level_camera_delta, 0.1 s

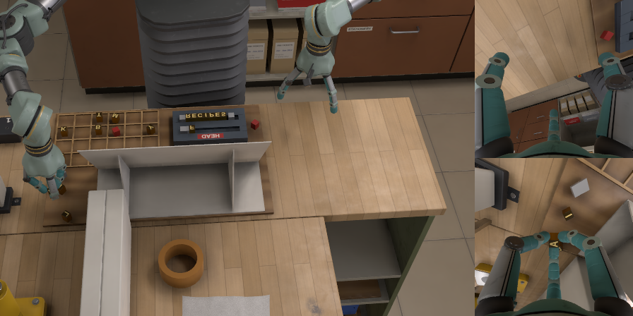R -420 1287 912, -2 100 -5, 100 2 -3, 17, tips 0 -16 146, 14 8 146, -14 8 146. L 224 1223 1195, 0 100 0, -98 0 -19, 142, tips 0 82 147, 71 -41 147, -71 -41 147. Base. Camera 2214, 2 78 62, 100 -2 0

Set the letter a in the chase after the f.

R522494559501498497485t500503499i495497498m505497498 L500500500500500500500 B500500500
